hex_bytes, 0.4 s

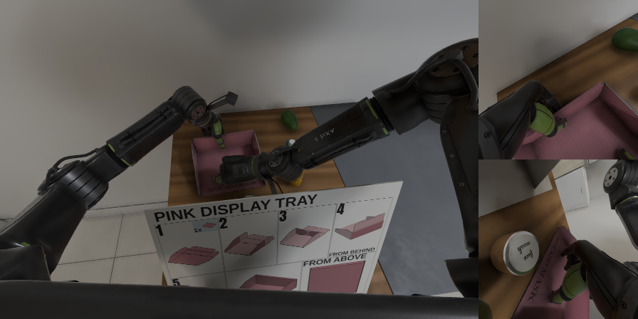R -22 564 326, -11 84 53, -98 -1 -19, 58, tips 6 -2 124, 11 99 124, 6 44 74, -10 40 65, -22 40 58. L -56 551 450, 29 92 -25, 4 -28 -96, 10, tips 14 -25 124, 18 -50 124, 4 -50 123, -12 -48 120, -28 -53 109. Base. Head 2 56. Camera 576, 0 83 56, 100 0 0

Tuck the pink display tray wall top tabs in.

7877F57B280080080067D8008008007F98157FA8008008008008008007FE7F380C7F282685F86480C7EEFFF7B896F87F7E976585B7F77D181C800800800800800800800800800800800
